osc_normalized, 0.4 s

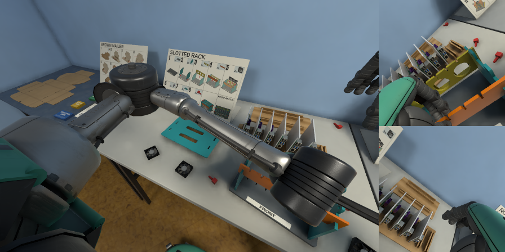R 480 -130 1113, 0 0 -100, 100 0 0, 96, tips 15 -12 123, 21 106 124, 4 106 125, -13 107 122, -28 104 102. L 357 -72 932, 1 -1 -100, -98 20 -1, 0, tips 15 -40 125, 24 -55 126, 6 -55 126, -11 -43 56, -22 -42 51. Base. Head 28 37. Camera 136 41 1289, 62 37 -69, 46 -88 -6

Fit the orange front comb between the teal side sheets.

[0.000, 0.000, 0.000, 0.000, 0.000, 0.000, -1.00, 0.000, 0.000, 0.000, 0.000, 0.000, 0.000, 0.000, 0.000, 0.000, 0.000, 0.000, 0.000, 0.000, 0.000, 0.000, -0.001, 0.005, -0.062, 0.000, 0.000, 0.000, 1.00, 0.000, 0.000, 0.000, 0.000, 0.000, 0.000, 0.000, 0.000, 0.000, 0.000, 0.000, 0.000, 0.000, 0.000, 0.000, 0.000, 0.000, 0.000, 0.000, 0.000]
